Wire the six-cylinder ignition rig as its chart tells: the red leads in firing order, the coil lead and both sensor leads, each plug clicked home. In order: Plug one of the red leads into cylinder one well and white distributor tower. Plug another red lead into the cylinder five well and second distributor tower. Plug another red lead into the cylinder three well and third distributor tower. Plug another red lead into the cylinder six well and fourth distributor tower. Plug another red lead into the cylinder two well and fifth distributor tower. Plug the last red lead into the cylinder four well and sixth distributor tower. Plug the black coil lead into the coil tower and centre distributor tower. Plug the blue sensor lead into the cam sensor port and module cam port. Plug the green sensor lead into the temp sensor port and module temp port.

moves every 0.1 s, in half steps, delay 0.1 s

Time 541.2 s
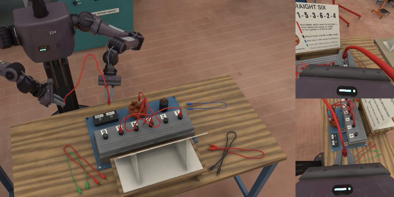C550 R399816509560579515522501402013e287748529 L459802507502560420400494494014e483795622

R593560472499494496500 L612478541501470494500e515458553
R594560471500494493500 L608494546501468494500
R595558472503494483500 L595506546500468493500
R594556473506496474500 L577514541498472494500
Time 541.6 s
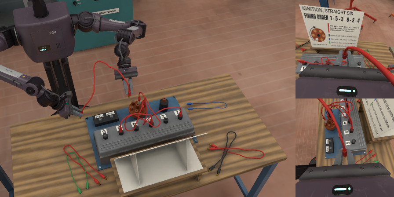C550 R424831502566573520528501404013e308758523 L485800518525560424405499468013e486787635

R587554474508496465500 L551516530498480497500
R580552478510496461500 L529512521498488497500
R563552482508498465500 L512504511
R545552491504500475500 L501500504
